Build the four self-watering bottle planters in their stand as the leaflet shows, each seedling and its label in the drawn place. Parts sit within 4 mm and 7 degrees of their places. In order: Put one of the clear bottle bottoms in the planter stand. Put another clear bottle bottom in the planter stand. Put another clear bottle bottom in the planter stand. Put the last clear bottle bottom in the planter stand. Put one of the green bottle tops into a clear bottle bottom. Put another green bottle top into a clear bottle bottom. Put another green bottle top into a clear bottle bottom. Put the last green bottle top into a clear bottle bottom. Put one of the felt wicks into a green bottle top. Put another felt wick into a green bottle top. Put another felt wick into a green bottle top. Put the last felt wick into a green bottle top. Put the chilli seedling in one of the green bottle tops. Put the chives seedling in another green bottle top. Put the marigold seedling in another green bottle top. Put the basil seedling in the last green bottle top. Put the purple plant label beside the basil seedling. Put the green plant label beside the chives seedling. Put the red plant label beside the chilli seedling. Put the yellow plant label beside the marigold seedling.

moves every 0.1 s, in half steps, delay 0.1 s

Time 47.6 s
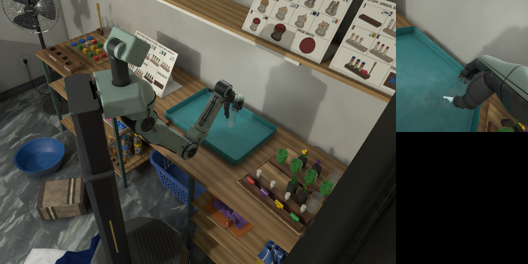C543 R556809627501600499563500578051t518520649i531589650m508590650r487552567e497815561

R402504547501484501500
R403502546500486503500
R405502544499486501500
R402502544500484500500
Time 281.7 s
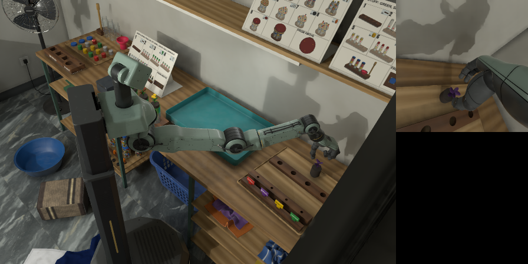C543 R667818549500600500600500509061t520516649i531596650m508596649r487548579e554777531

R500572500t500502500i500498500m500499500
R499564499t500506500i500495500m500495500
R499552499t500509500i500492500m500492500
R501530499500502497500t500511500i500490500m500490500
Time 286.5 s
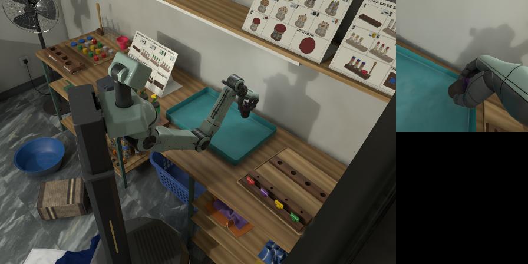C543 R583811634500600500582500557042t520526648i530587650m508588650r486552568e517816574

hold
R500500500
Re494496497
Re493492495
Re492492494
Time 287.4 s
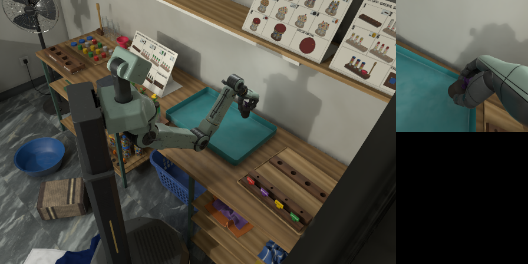C543 R583810634500600500582500557042t520526648i530587650m508588650r486552568e514813572

Re488484490
R500502500e486484488
Re486482488
Re486480488
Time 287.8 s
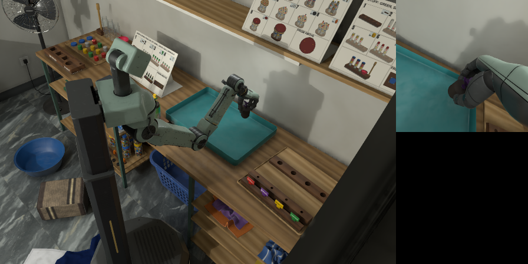C543 R583811634500600500582500557042t520526648i530587650m508588650r486552568e512809570

Re486480488
Re486480488
Re486480488
Re488478490
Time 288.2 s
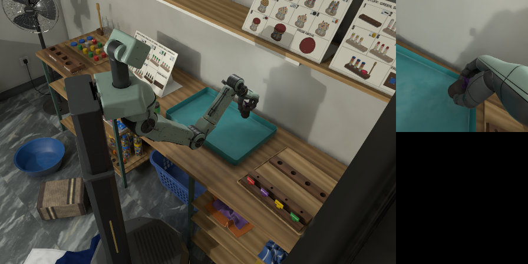C543 R583811634500600500582500557042t520526648i530587650m508588650r486552568e508803567

Re488478490
Re488478490
R500498500e488476490
Re488476490
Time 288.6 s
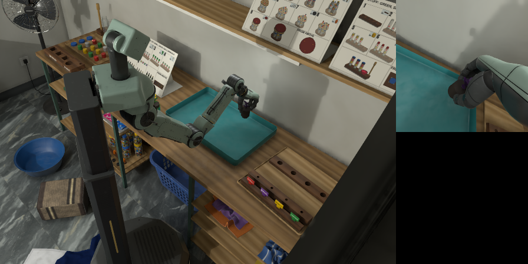C543 R583811634500600500582500557042t520526648i530587650m508588650r486552568e506799565

Re488476490
Re488476490
Re488474490
R500498500e489474491
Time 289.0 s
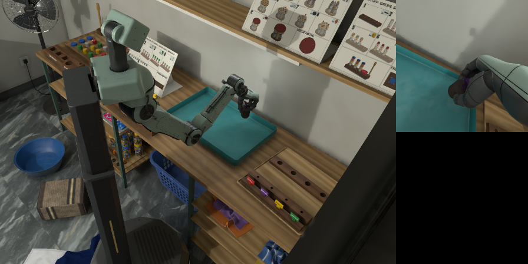C543 R583811634500600500582500557042t520526648i530587650m508588650r486552568e503792562

Re490480493
Re493486495
R500498500e494490497
Re497492497
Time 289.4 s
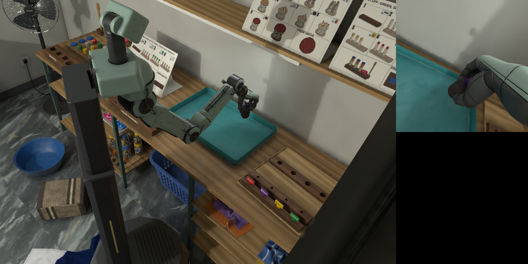C543 R583811634500600500582500557042t520526648i530587650m508588650r486552568e502788561

hold
hold
hold
R477480508
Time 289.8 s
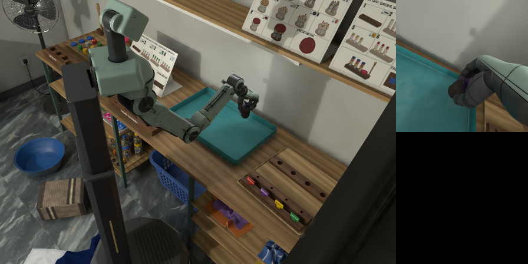C543 R583811634500600500582500557042t520526648i530587650m508588650r486552568e502788561

R450466516
R423466525
R404472532
R400476536500500500500
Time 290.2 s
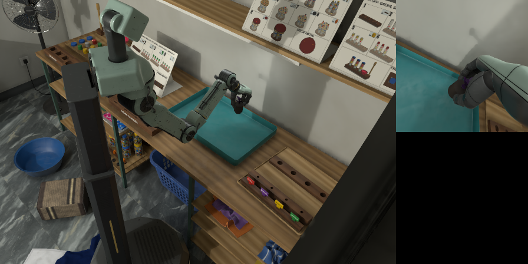C543 R567804639500600500582499557042t520526648i530587650m508588650r486552568e495790563

R398478537
R395480537
R395480534
R395480534
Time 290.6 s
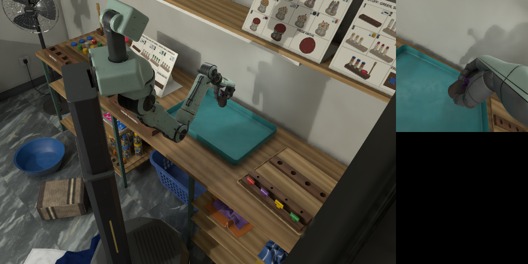C543 R544799647501600501582499557042t520526648i530587650m508588650r486552568e484793567

R395480537
R395480537
R397480535
R397480535
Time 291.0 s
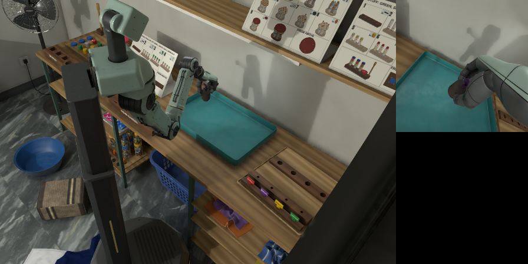C543 R524796654501600501582499557042t520526648i530587650m508588650r486552568e477793570

R397480535
R397480535
R398480534
R398480534
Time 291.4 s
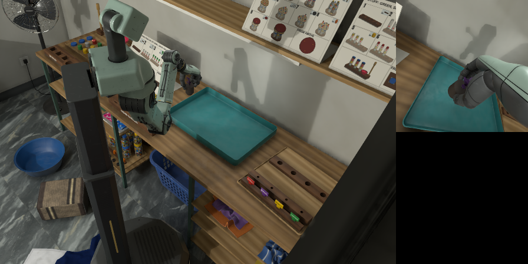C543 R498791662501600500582499557042t520526648i530587650m508588650r486552568e464791578

R398480534
R398480534
R398480537
R398480534
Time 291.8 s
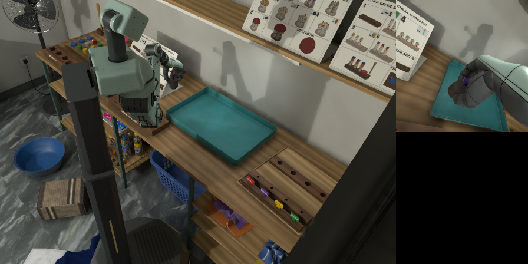C543 R475787670501600500582499557042t520526648i530587650m508588650r486552568e453786584

R398480534
R398480534
R398480534
R398480534
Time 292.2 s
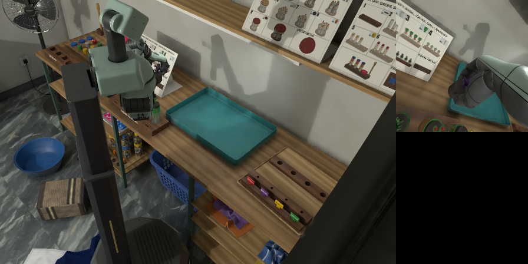C543 R451782678501600500582500557042t520526648i530587650m508588650r486552568e441779591

R398480534500498500500
R398480534
R398480534
R398480534
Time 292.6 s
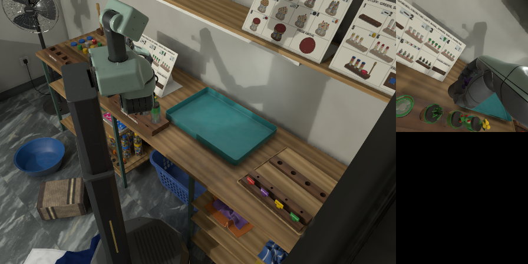C543 R428778685501600499582499557042t520526648i530587650m508588650r486552568e428769597

R398484534
R402504533
R411530530
R438564522
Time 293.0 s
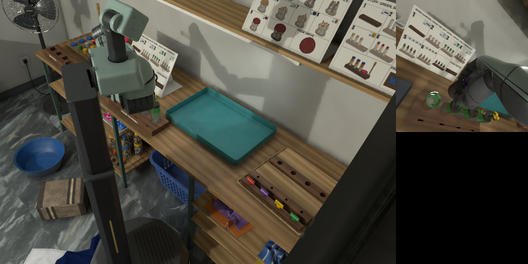C543 R407779692501600499582499557042t520526648i530587650m508588650r486552568e416757600

R467588511
R490586504
R500564500
R503534500
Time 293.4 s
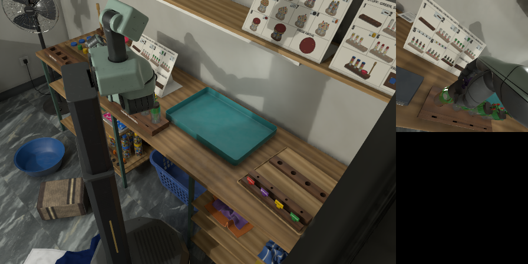C543 R402795694501600499582499558042t520526648i530587650m508588650r486552568e415758598

R501510499
hold
hold
hold
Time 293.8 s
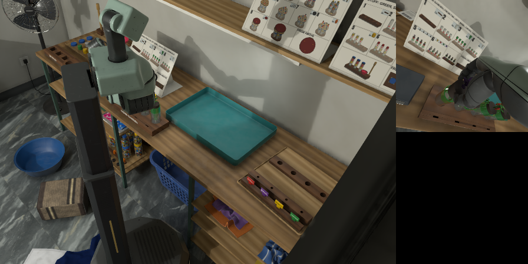C543 R402798694501600500582500558042t520526648i530587650m508588650r486552568e416760597

hold
Rt500508499i501496500m499495499r500500499
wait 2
Rt500510498i500495499m500494498
R500504500
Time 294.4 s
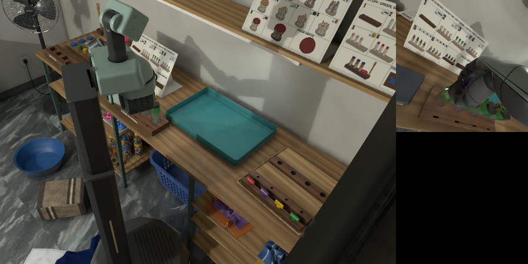C543 R402798694501600500582500558042t519526648i532586650m507587650r486552567e416761597

R500524500
R500544497500500503500
R500550497
R501544499
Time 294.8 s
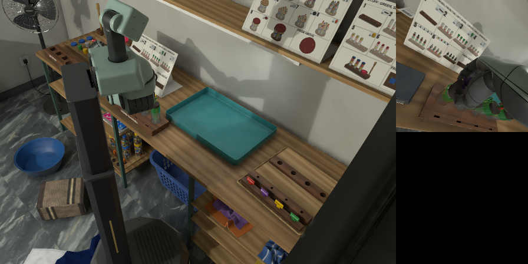C543 R402805694499600500582501558041t519526648i532586650m508587649r486552567e417763596

R500524497
R499506499
Rt502510498i499496499m500495499
hold
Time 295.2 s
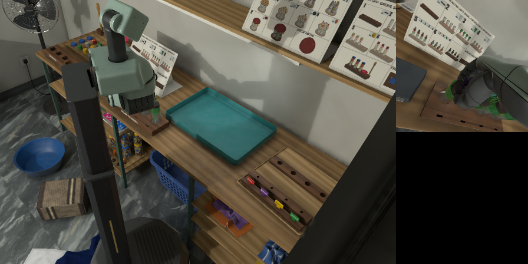C543 R402809694499600500582501558041t519526648i532586650m508587649r486552567e417764596

Rt501508499m500496499
Rt500502500i500499500m500499500
Rt499500500i501500500m500500499
Rt499499500i500501500m500501500
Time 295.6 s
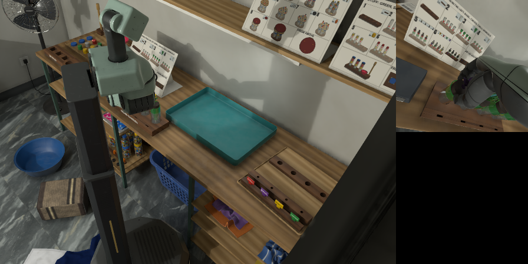C543 R402809694499600500582501558043t520525649i532586650m508587650r486552567e417764596

Ri500501500m500501500
Rt500499500i500501500m500501500
Rt500497500i500503500m500503500
Rt500493500i500507500m500506500r500498504
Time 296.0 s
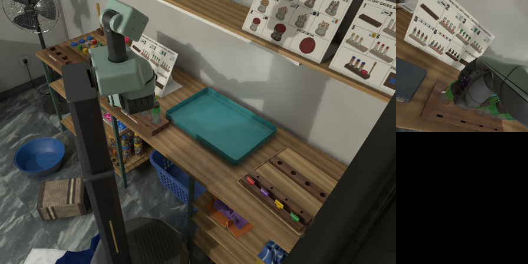C543 R402809694499600500582501558045t519524649i532588650m508589649r486552567e417764596

Rt500494500i499506500r500497507
Rr500497509
Rr500499507
R501496499r500500505
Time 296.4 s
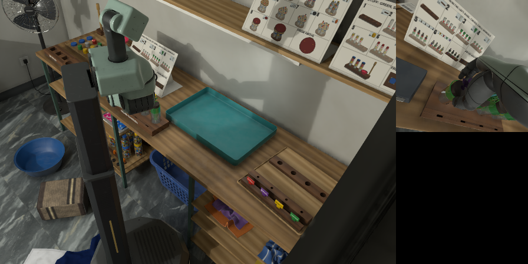C543 R402809694499600500582501558057t519518649i531594650m508595650r487549575e417764596

R501470499r500500503
R504444499t501503500i500498500m500499500r500500502
R523432492t500506500i500495500m500495500
R549436482t500509500i500492500m500492500r500500501
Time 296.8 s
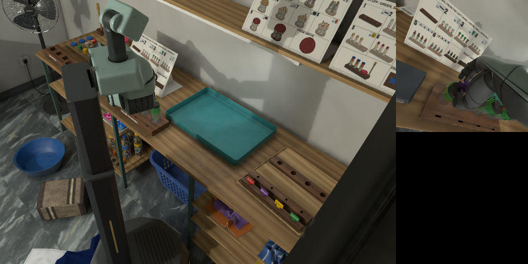C543 R402803694499600500582500558057t519518649i531594650m508595650r487549579e417763596

R576458473500498497500t500511500i500490500m501490500
R595482467t500510500i500489500m501489500
R601496462t500510500i500489500m500489500
R599500457t500509500i500495500m500490500
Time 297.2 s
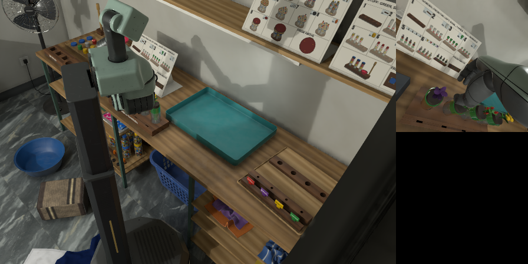C543 R420793687500600501581499559031t519531649i531581650m509582650r487549580e427774592

R598504453499498499500t500503500i499495500m500495500
R598506450t500503500m500497500
R597506449500498497500r500500499
R593508444t501506498i500497499m500497499r500500497
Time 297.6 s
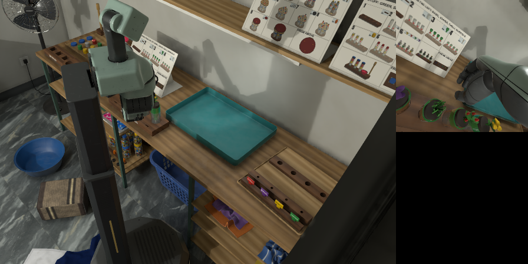C543 R442793677500600501580499560019t519537649i530575650m508574650r487549580e439785584

R590512441t500501500i500499500m500499500r500499500
R587512438499498499500r500500501
R586514437m500501501
R583516434500498497500m500501500
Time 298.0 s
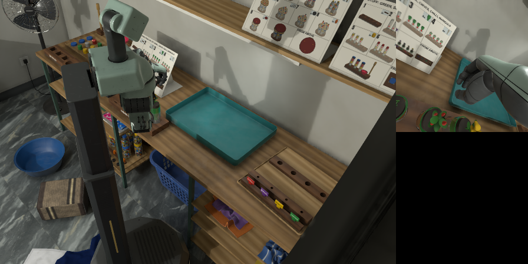C543 R462795664501600502579498561016t520538649i530573650m508573650r487548579e449794573

R581516431
R579516430
R578518428499500499500
R575520428
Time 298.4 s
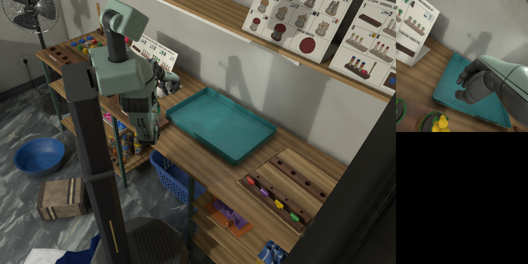C543 R480799649502600503579497562016t520538649i530573650m508574650r487549580e457801560

R575518428500500497500
R574518427
R572520425
R571520424
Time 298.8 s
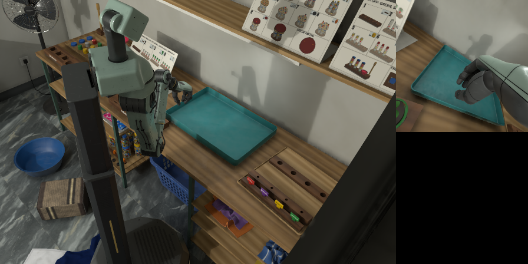C543 R497803633503600503578496562016t520538649i530573650m508574650r487549580e461806545

R571520424501500499500
R571518424
R570518422500500497500
R564518428
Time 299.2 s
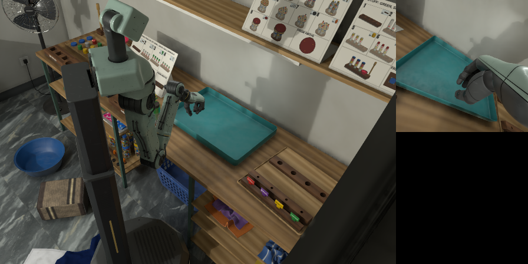C543 R513808615503600504578495563016t520538649i530573650m508574650r487549580e462809532

R537512455
hold
R500500500
hold
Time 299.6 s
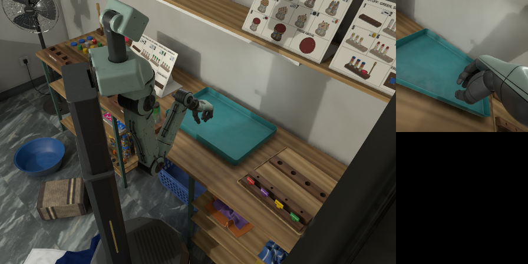C543 R520810607504600504578495563016t520538649i530573650m508574650r487549580e461809528

R506500495
R531508466
R558516436
R567518422501500499500
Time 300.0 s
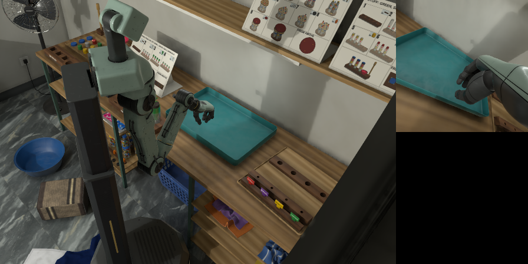C543 R525811602504600504578495563016t520538649i530573650m508574650r487549580e460810525

R568518418
R566518418
R564518419500500497500
R567516419
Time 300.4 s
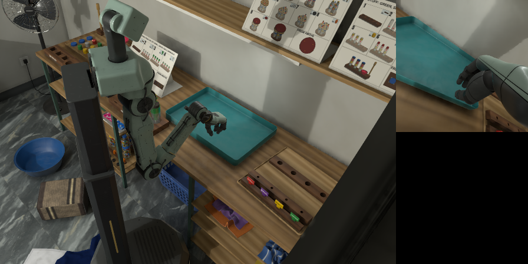C543 R540815584504600505578494563016t520538649i530573650m508574650r487549580e459810521

R567516419
R566516418
R564518416
R563516418500500497500
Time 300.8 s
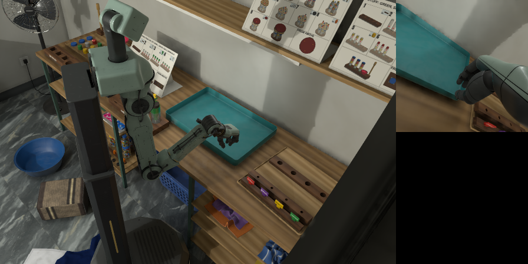C543 R555819566505600505577493563016t520538649i530573650m508574650r487549580e463809521

R563514418
R563514415
R563514415499500499500
R563512415
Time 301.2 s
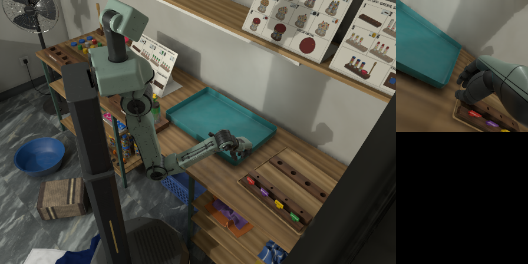C543 R570822547506600506577492563016t520538649i530573650m508574650r487549580e472808519

R561510416499500499500
R560510415500500497500
R559510413
R559508413499500499500
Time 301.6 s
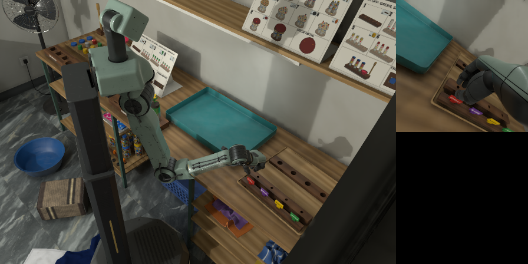C543 R584825528507600507577490564016t520538649i530573650m508574650r487549580e484805513

R557508417
R545506431499500499500
R533502450
R517500477
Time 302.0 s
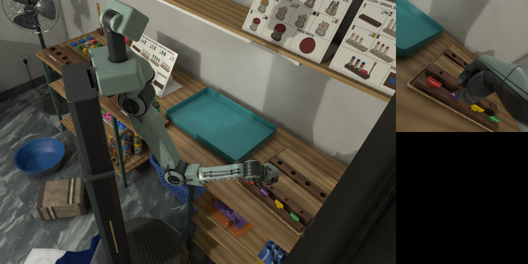C543 R595826511507600507576490564016t520538649i530573650m508574650r487549580e495801507

R505500493499500499500
hold
hold
hold
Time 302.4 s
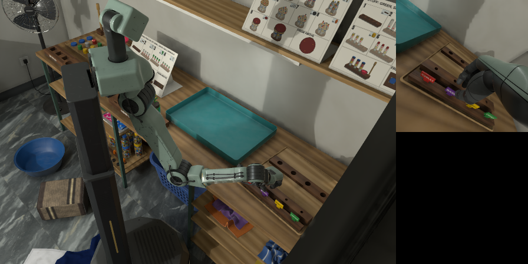C543 R597826509507599507576490564016t520538649i530573650m508574650r487549580e495801506

hold
hold
R497520500
R496538498t500502500i500498500m500499500
R499542499500500497500t500506500i500495500m500495500
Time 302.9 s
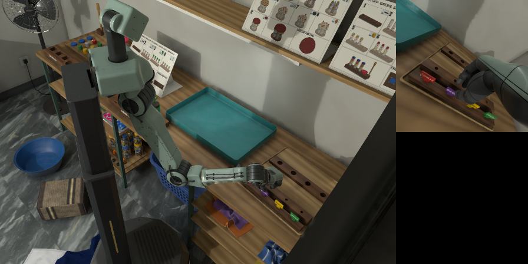C543 R596830509507600507576490564016t520538649i530573650m508574650r487549580e494801507

R500536500
R500522500t500505500i500495500m500495500
R500506500500500500500t500505500i500495500m500495500
Rt500505500i500495500m500495500
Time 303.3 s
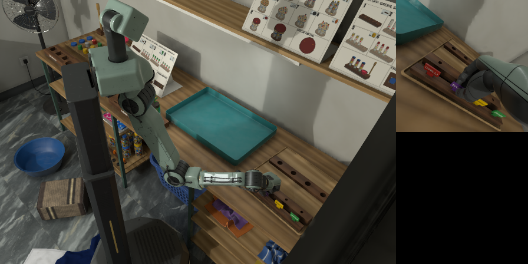C543 R596836509508599507576489564006t520544649i530568650m508569650r487549580e492802507

Rt500505500i500495500m500495500
Rt500503499i500498499m500499499
Rt500507497i499497498m499498498r500500498
Rt501511496i499496498m499497498r500500496
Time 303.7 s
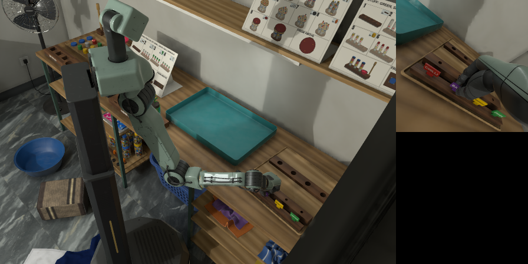C543 R596836509508599507576489564001t520545650i531565650m509566650r487549580e492802507

Rt501511496m499495498
Rr500500496
Ri499495498r500500497
Ri499494498r500500497
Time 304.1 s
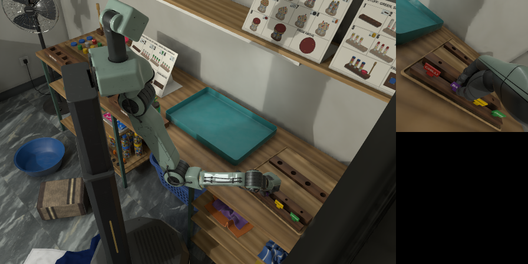C543 R596836509508599507576489564000t520547649i531565650m508566650r487549575e492802507

Rr500501497
R500498500
R500482500r500501497
R497464503
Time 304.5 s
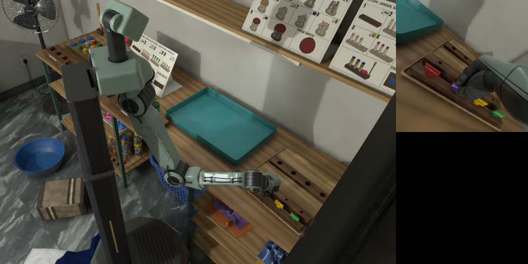C543 R596835509508599507576489564000t519547649i531565650m508566650r487550571e492802507

R491454517r500501497
R482454536
R468462562501500499500
R459472582r500501499
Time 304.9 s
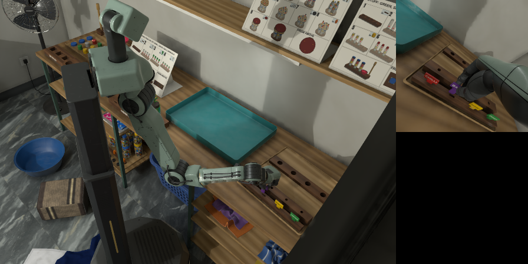C543 R593825515509599507576489564000t519546649i531565650m508566650r487551568e490803510

R453480590501500499500
R450484590
R447486590504502499500
R446488588504502499500
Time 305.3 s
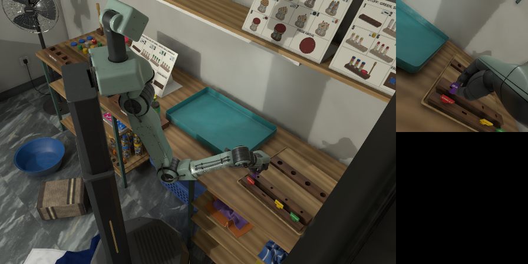C543 R582821535510599507576487563000t519546649i531565650m508566650r486551567e479807517

R443490585503504497500
R440490585503504497500
R437490582503504500500
R436492578503504500500
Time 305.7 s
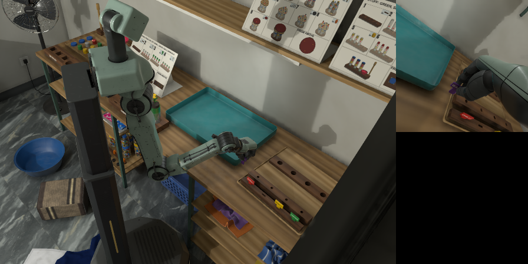C543 R569818554513599509578485561000t519546649i531565650m508566650r486551567e466809520

R444496566503504497500
R456496549
R475498526
R494500508501500501500
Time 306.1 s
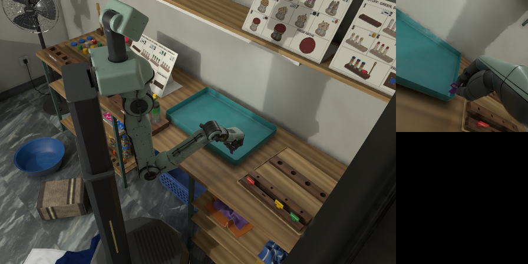C543 R558817567514599509579483558000t519546649i531565650m508566650r486551567e458810520

hold
hold
R481502523
R460504548501498499500
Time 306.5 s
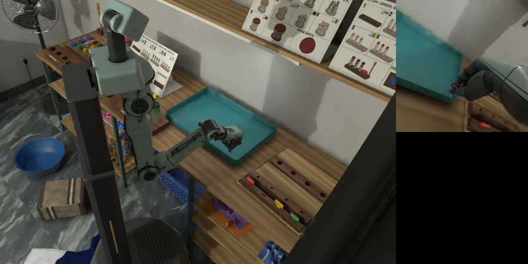C543 R557817568514599509580483558000t519546649i531565650m508566650r486551567e457810520

R445504567503498497500
R439504578
R435504579501498499500
R435502579503496497500
